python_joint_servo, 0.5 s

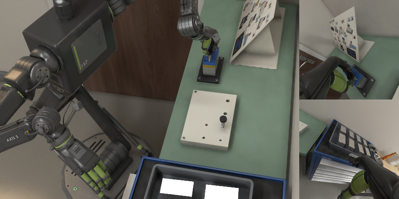R joints 12 83 10 125 76 -82 34, 401 -375 203, 0 0 -100, 100 0 0, 96, tips 15 -12 123, 21 106 124, 4 106 125, -13 107 122, -28 104 102. L joints 122 49 -125 119 83 -104 149, 412 316 143, 1 1 -100, -6 -100 -1, 18, tips 14 -32 123, 23 -64 125, 6 -65 125, -10 -43 56, -22 -42 51. Torso joints 419. Base. Camera 1031 -796 1302, -44 51 -74, 82 57 -10
right.servo_j([0.218, 1.440, 0.171, 2.182, 1.324, -1.429, 0.590])
right.gripper.move(0.096)
right.move_thumb(0.015, -0.012, 0.123)
right.move_index(0.021, 0.106, 0.124)
right.move_middle(0.004, 0.106, 0.125)
right.move_ring(-0.013, 0.107, 0.122)
right.move_little(-0.028, 0.104, 0.102)
left.servo_j([2.122, 0.854, -2.180, 2.070, 1.453, -1.811, 2.595])
left.gripper.move(0.018)
left.move_thumb(0.014, -0.032, 0.123)
left.move_index(0.023, -0.064, 0.125)
left.move_middle(0.006, -0.065, 0.125)
left.move_ring(-0.010, -0.043, 0.056)
left.move_little(-0.022, -0.042, 0.051)
torso.move(0.419)
base.move(0.000, 0.000, 0.000)

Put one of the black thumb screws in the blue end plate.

right.servo_j([0.218, 1.441, 0.173, 2.183, 1.324, -1.430, 0.591])
left.servo_j([2.104, 0.866, -2.190, 2.097, 1.403, -1.784, 2.569])
left.gripper.move(0.003)
left.move_thumb(0.016, -0.051, 0.116)
left.move_index(0.022, -0.054, 0.122)
left.move_middle(0.006, -0.056, 0.121)
left.move_little(-0.021, -0.041, 0.052)
